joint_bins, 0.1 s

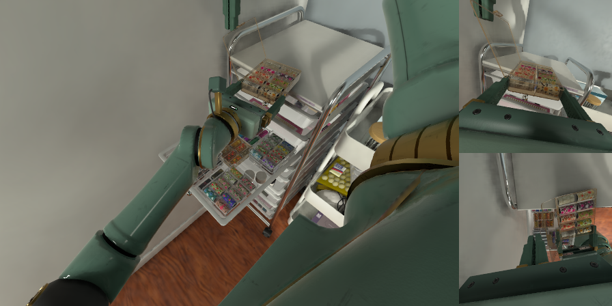R joints 130 57 -101 78 149 -131 -32, 555 -414 1026, -1 0 -100, -98 -19 1, 3. L joints 61 -22 -73 70 -145 17 -4, 426 -382 923, 18 -98 -5, -98 -18 1, 98. Torso joints 206. Camera 181 -51 1230, 44 -41 -80, -69 -72 0

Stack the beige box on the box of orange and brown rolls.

133 137 126 140 131 125 134 15 128 128 128 128 128 128 128 205 128
